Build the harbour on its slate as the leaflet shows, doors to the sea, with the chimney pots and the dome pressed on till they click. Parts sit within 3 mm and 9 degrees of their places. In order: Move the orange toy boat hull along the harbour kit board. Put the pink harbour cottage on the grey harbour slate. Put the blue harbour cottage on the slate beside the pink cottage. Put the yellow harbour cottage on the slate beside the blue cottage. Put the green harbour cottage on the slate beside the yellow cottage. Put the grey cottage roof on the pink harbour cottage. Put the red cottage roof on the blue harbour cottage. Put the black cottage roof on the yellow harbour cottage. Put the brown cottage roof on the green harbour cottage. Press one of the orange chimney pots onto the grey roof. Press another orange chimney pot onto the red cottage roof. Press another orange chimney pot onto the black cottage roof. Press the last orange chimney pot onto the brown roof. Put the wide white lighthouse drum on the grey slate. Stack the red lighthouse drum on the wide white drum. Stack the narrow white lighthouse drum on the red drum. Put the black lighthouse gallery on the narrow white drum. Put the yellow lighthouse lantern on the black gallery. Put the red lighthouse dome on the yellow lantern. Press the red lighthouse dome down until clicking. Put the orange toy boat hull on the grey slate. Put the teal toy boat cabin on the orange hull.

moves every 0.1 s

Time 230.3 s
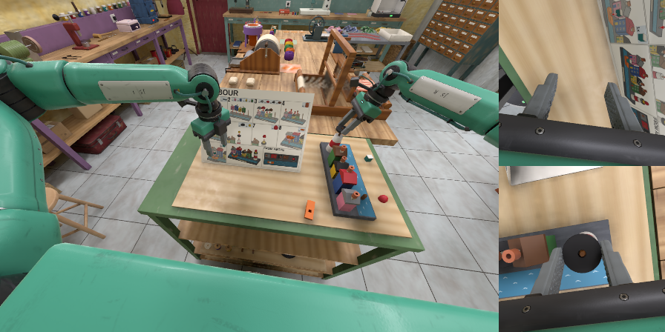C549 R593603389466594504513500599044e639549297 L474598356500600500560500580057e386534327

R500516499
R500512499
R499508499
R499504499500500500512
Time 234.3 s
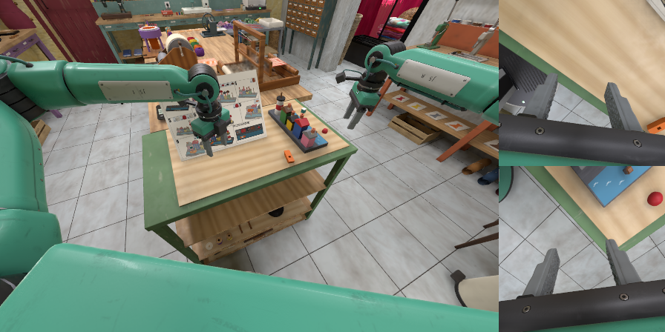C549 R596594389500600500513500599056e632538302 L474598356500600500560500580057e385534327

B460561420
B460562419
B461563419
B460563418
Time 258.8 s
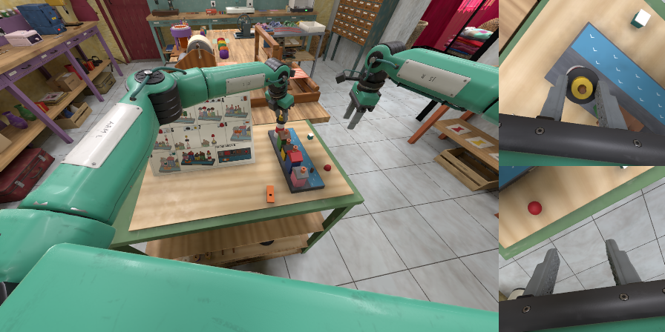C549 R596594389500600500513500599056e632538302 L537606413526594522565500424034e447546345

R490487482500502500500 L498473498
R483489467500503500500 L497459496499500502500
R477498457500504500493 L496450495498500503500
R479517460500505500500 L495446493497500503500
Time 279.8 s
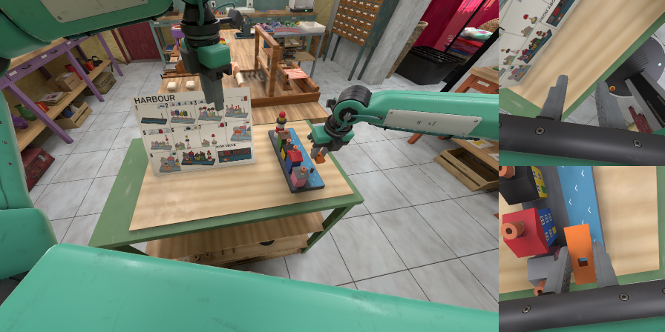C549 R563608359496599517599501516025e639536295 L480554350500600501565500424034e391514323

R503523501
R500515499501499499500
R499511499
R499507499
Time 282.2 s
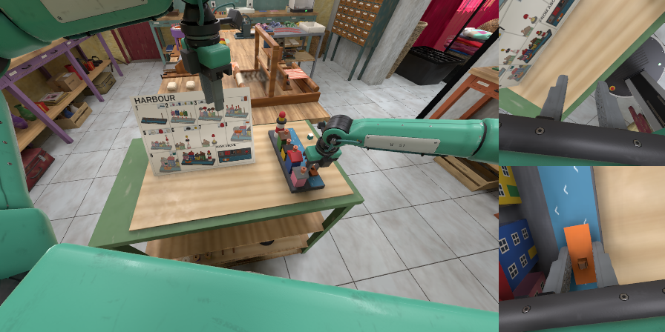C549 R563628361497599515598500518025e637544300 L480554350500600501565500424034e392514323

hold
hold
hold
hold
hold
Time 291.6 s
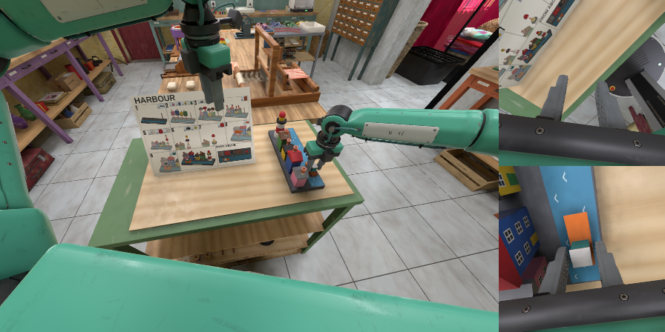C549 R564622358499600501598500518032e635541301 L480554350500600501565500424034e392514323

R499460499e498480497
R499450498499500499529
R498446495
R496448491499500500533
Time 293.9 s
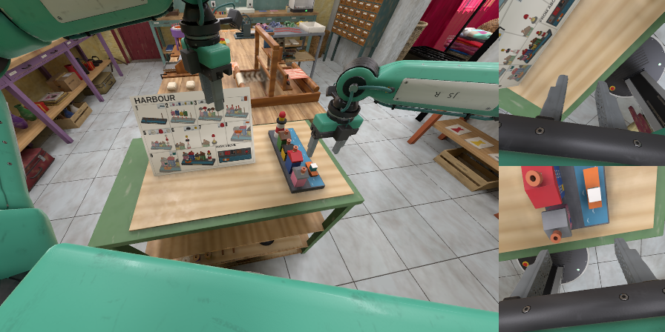C549 R558591347500600500598500518075e636526295 L480554350500600501565500424034e392514323

done
